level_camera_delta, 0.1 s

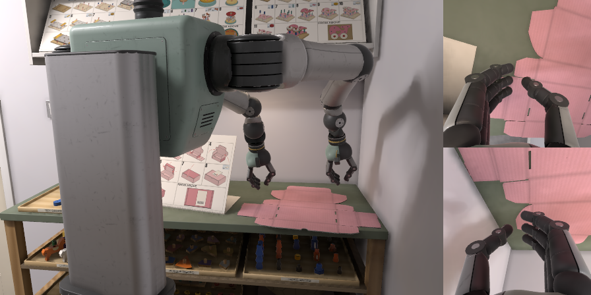R 441 394 1274, 22 96 20, -94 15 31, 14, tips 0 -16 145, 23 15 147, 0 15 147, -23 15 147. L 148 419 1314, 16 95 28, 98 -12 -16, 13, tips 0 17 145, 23 -15 147, 0 -15 147, -23 -15 147. Base. Camera 508, 0 21 98, 100 2 0

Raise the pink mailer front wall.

R524525520505501496501t500499500i500500500m500500500r500500500 L506532525505503500501t500501500i500500500m500500500r500500500 B500500500
